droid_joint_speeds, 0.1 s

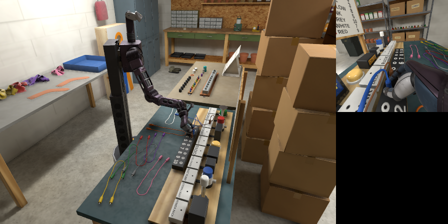R joints 17 15 38 73 -42 -54 112, 433 -591 62, 59 -42 -69, -57 -82 1, 10, tips 15 24 104, 14 57 106, 6 38 53, -8 36 47, -18 35 43. Torso joints 743. Base. Camera 190 -1668 838, 7 86 -50, 100 -9 -2

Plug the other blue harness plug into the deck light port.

[0.00, 0.00, 0.00, 0.00, 0.00, 0.00, 0.00, 0.79, -0.017, 0.013, 0.000, -0.001, -0.012, -0.001, 0.000, 0.000, 0.000, 0.000, 0.010, -0.008, 0.012, -0.005, 0.034, 0.000, 0.000, 0.000, 0.00]
